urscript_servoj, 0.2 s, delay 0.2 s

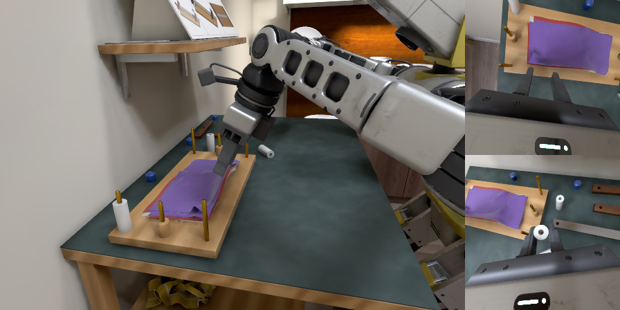R joints 109 35 -89 113 75 -73 -121, 484 -43 142, 59 26 -76, 41 -91 0, 23. L joints 111 66 -90 113 -91 86 42, 465 285 126, 42 -3 -91, -8 -100 0, 36. Torso joints 253. Base. Camera 335 738 342, 23 -89 -39, -97 -23 -3
servoj([1.9069, 0.6062, -1.5522, 1.9794, 1.3152, -1.2657, -2.1066]) # right
rq_move(202) # right
servoj([1.9421, 1.1567, -1.5666, 1.9666, -1.5958, 1.5066, 0.7365]) # left
rq_move(171) # left
set_torso([0.253])
set_base([0.000, 0.000, 0.0000])

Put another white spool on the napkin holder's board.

servoj([1.9271, 0.4713, -1.5390, 1.9138, 1.3214, -1.2895, -2.0520]) # right
rq_move(255) # right
servoj([1.9412, 1.1573, -1.5671, 1.9675, -1.5967, 1.5055, 0.7369]) # left
